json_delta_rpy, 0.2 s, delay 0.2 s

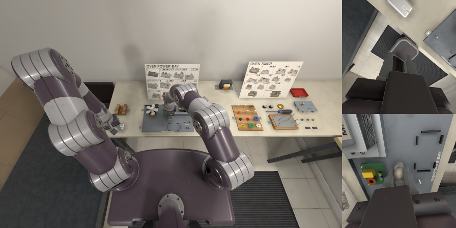R 481 8 53, 0 0 -100, -99 -13 0, 23. L 307 327 207, 0 0 -100, 47 -88 0, 29. Base. Camera 9 1 910, 50 0 -87, -1 -100 0

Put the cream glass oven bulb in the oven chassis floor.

{"right": {"position": {"x": 0.0, "y": 0.0, "z": 0.9}, "rotation": {"roll": 0.0, "pitch": 0.0, "yaw": -6.7}, "grip": 0.21}}
